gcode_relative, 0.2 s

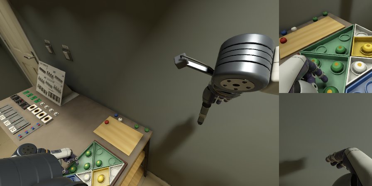R 469 5 467, 0 0 -100, 100 -9 0, 96, tips 15 -12 123, 21 106 124, 4 106 125, -13 107 122, -28 104 102. L 166 482 48, -7 -37 -93, -98 19 0, 23, tips 15 -20 124, 15 -73 126, 7 -44 66, -10 -42 58, -22 -41 53. Base. Camera 124 44 750, 67 40 -62, 51 -86 0

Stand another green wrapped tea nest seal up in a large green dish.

T2 G91 G1 X16.0 Y-5.8 Z10.1 A0.0 B0.0 C3.1 S22.9
T2 M100 (index) 0.0 1.2 -1.0
T2 M100 (middle) -1.0 -0.6 3.3
T2 M100 (ring) 0.0 1.2 1.1
T2 M100 (little) 0.1 0.7 1.3
